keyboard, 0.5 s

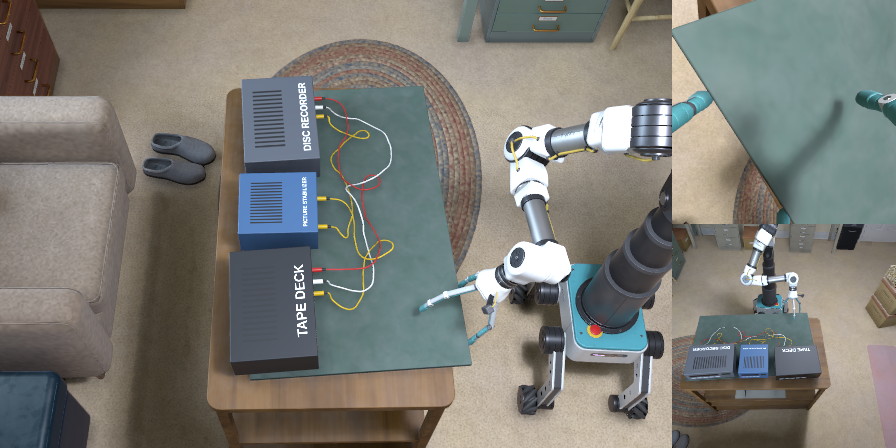R 329 1760 772, -47 88 -4, -53 -25 81, 162, tips 0 -85 200, 74 43 199, -79 44 198. Base. Camera 1785, 2 86 50, 100 -2 0

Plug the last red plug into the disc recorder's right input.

> a8 r2 s6 k1 e2 j4 x14 thumb 0 -2 0 middle 5 -2 1 B 0 1 0.0
